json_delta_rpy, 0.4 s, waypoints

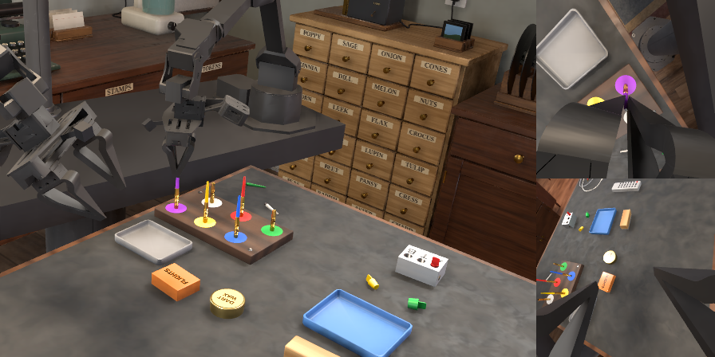R 514 -234 201, 42 49 -77, 62 -77 -15, 66. L 302 24 92, 0 -1 -100, -77 64 -1, 4. Camera 1185 -601 597, -65 63 -42, 65 75 10

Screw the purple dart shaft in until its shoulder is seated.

{"right": {"position": {"x": -0.1, "y": 0.1, "z": 0.1}, "rotation": {"roll": 0.2, "pitch": -0.3, "yaw": -0.1}}, "left": {"position": {"x": -0.1, "y": -0.2, "z": 0.7}, "rotation": {"roll": 0.2, "pitch": -0.3, "yaw": -47.9}, "grip": 0.00}}
